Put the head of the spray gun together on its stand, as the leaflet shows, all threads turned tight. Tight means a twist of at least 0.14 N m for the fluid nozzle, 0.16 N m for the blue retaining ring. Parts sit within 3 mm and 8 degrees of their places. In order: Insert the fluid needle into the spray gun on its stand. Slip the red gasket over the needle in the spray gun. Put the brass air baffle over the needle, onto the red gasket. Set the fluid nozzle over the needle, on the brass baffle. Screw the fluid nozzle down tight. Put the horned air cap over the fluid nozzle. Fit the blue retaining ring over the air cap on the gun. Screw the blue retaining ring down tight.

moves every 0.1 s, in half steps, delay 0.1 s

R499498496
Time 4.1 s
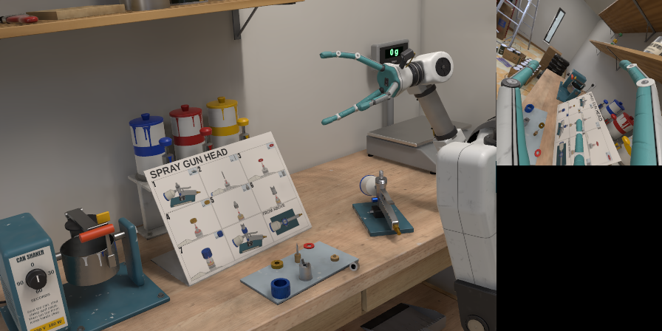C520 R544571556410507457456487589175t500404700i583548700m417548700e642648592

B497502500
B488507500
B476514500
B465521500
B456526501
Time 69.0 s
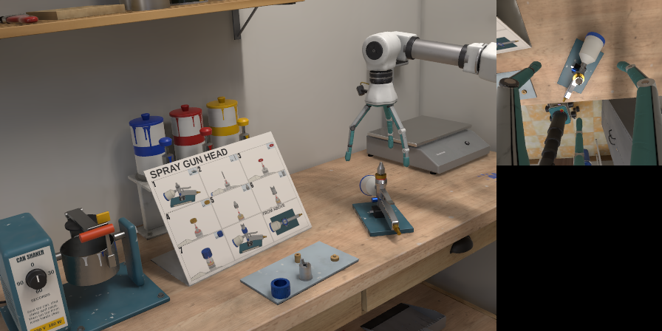C520 R580626602500600500600500504166t500411700i577545700m423545700e652566549

R501504496500438500500t500511500i491495500m509495500
R501504496500438500500t500512500i491495500m510494500
R501506496500438500500t500512500i490494500m510494500
R499504496500438500500t500512500i491495500m510494500
R499504496500438500500t500512500i491494500m510494500
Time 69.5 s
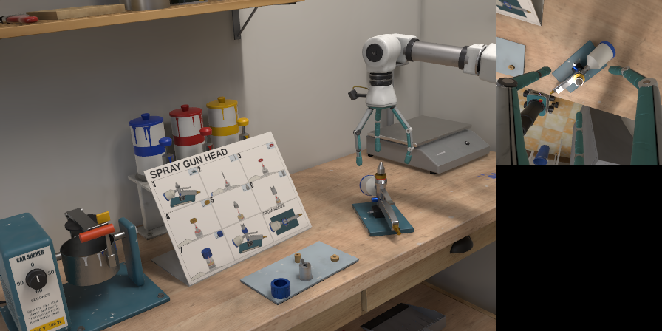C520 R580627602500600500589500546128t500431700i562536700m439535700e652566549

R499502496500438500500t500512500i490494500m510494500
R500504498500440500500t500512500i490494500m510494500
R499504496500440500500t500512500i490495500m510494500
R499504496500440500500t500512495i490494500m510494500
R499504496500438500500t500512483i490494497m510494491
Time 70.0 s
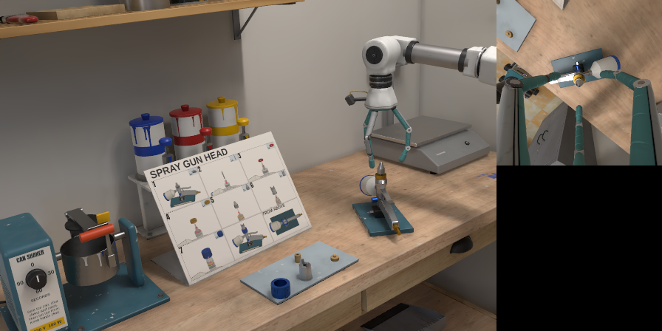C520 R580628602500600500561500579089t500452700i546527700m456525700e652568550

R499504496502438500500t500512473i490494487m511494481
R500504498502438500500t500512476i490494476m510494471e498502500
R500504498500438500500t500511487i490494473m509495478
R501504496500438500500t500503496i491495483m508495489
R499504496500440500500t500503499i493496493m502499498
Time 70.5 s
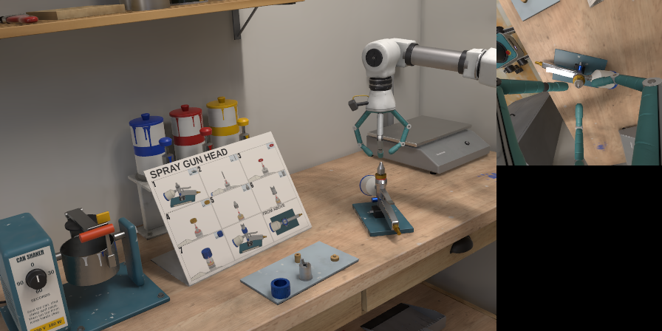C520 R580630602500600500520500598045t500474668i527515675m475514670e652568550

R501508496500444500500t500503500i498499499m503498500
R499518496500458500500t500501499i499499499m501499499
R499532496500476500500t500503498i496498498m506497498
R499542496t500501500i498499500m501500500
R502546498t500502500i498499499m502499499
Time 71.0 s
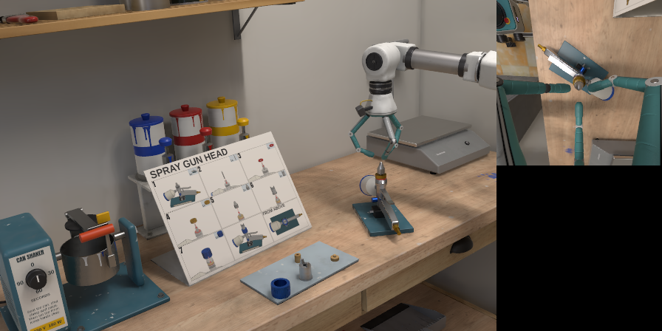C520 R580633602500600500485500599033t500477666i520511667m481511667e653570550

R502544498t500499501i501501501m499501501
R502540498
R501528496m499501501
hold
hold
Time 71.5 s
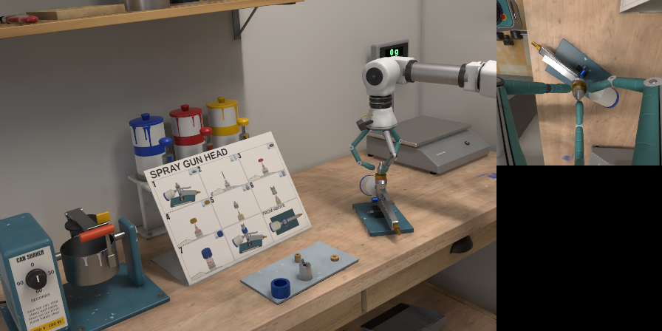C520 R580643602500600500484500599032t500477667i519511668m481511667e654574551

hold
hold
Rt500505500i496497500m504497500
R499496496500502500500
Rt500505500i496497500m504497500
R499496496500504500500t500505500i495498500m504498500
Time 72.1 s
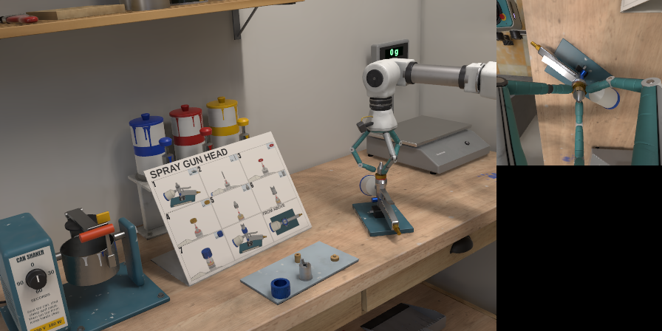C520 R580643602500600500484500599025t500482667i516509668m484509667e654574551

Rt500505500i495498500m504498500
R499498496500512500500t500499500i495498500m504498500
R500498498500548500500t500501499i498499499m502499499
R500498498500590500500t500504497i496497496m504497497e498496498
R501498496500622500500t500507497i494497496m506496496
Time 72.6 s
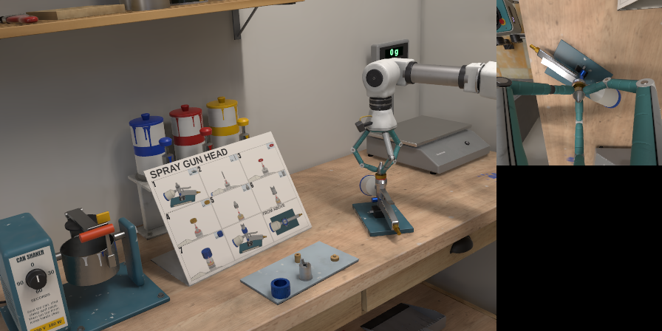C520 R580643602500600500493500600018t500484668i513507668m487507668e654574551

R499496496502636500500t500505498i495498497m504496497
R499496496502640500500t500505498
R499496496502642500500i495497497m505495496
R499496496500642502500t500506497i494496497m506494496
R499496496500644502500m507494496e500492498
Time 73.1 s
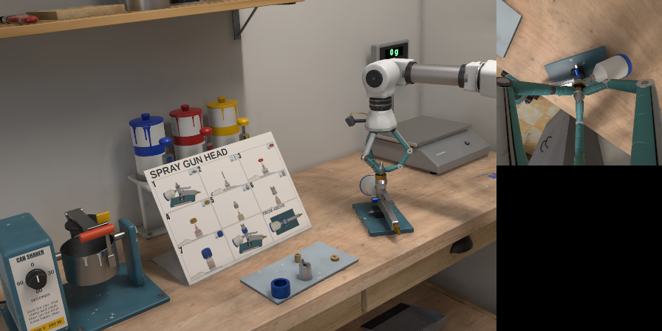C520 R580643602500600500576500565016t500486667i512507667m488508667e654573551

R499496496500644500500
R499496496500642500500
R499496496500642500500i494495496
R499496496500642500500
R499496496500642500500
